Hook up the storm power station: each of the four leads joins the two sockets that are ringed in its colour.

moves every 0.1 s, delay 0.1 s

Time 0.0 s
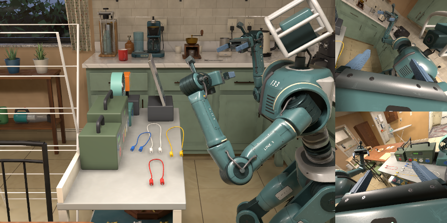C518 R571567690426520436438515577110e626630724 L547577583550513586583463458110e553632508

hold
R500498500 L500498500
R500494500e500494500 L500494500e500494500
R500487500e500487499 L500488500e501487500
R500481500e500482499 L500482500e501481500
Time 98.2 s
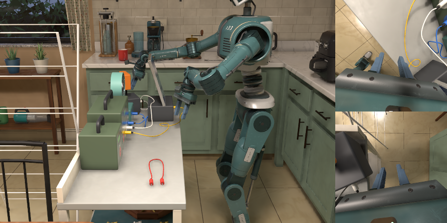C518 R445646815459591509483482597030e541589821 L514646675473596495436486575039e546585604

L490499439497485497500
L491500439496485497500
L491499438496486498500
L492500438496486498500
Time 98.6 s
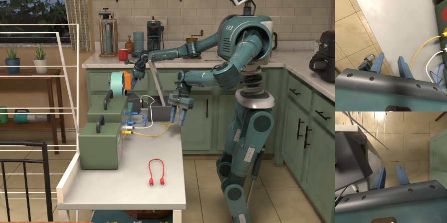C518 R445646815459591509483482597030e541588821 L509646645481597484418493557039e561575591

L493501438496485498500
L493502439495485498500
L494503439495485499500
L494505439495485499500e509491495
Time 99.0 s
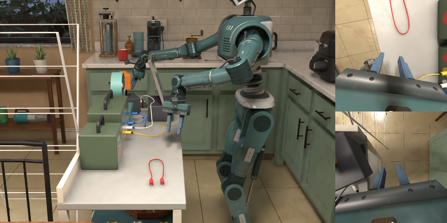C518 R445646815459591509483482597030e541588821 L506647618488596475408498538039e569570586

L493507439494485500500e505493497
L492509440494486500500
L492513441494486500500
L491516442493486500500
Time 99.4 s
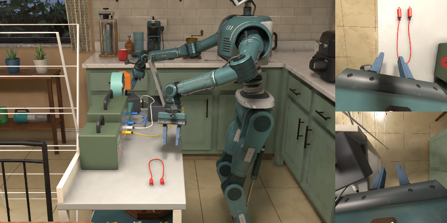C518 R445646815459591509483482597030e541588821 L503650591495594465401501517039e570569586

L490519444493486501500
L491518452494487501500
L494516464495490501500
L496513475496494501500
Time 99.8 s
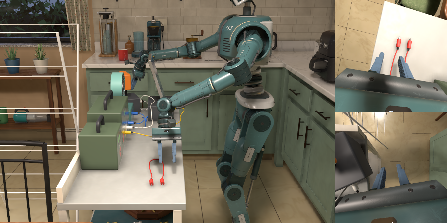C518 R445646815459591509483482597030e541588821 L499658568503590457400501496039e564574589

L497509484497496501500
L498505491
L499503494499499500500
L499502497499499500500
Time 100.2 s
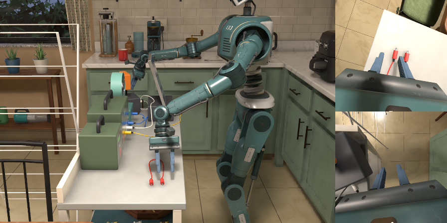C518 R445646815459591509483482597030e541588821 L498661561504589454400500491039e562576591

hold
hold
hold
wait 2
L497503497500501500496
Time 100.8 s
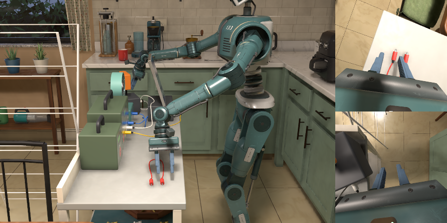C518 R445646815459591509483482597030e541588821 L498661561505588453400500490039e561577591

L494506495500501500492
L493506496500501500500
L494504497500502500500
L495503497
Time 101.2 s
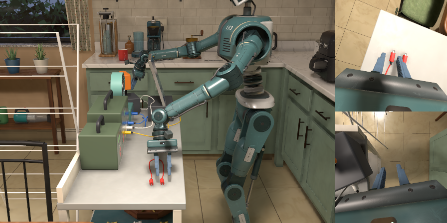C518 R444646815459591509483482597030e541588821 L496663559504588453400500491031e559578593

L497502498
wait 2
L500500500
hold
L500501500
L499506500
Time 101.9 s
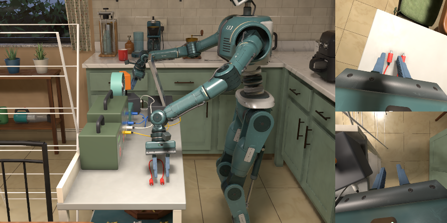C518 R445646815459591509483482597030e541588821 L495664559503588453400500493031e558579594

L499511500
L500512500
L500510500
L500507500
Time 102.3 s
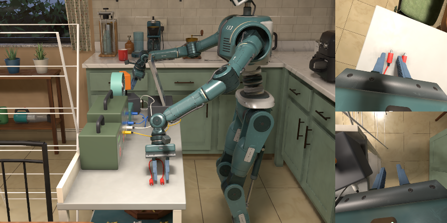C518 R444646815459591509483482597030e541588821 L494668559504588453400500493031e556582596

L500505500
hold
L500503500
L500503500500500500469
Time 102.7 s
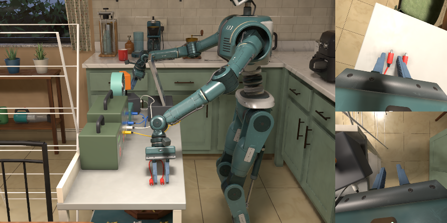C518 R445646815459591509483482597030e541588821 L494669558503588453400500493031e556582596

hold
hold
hold
hold
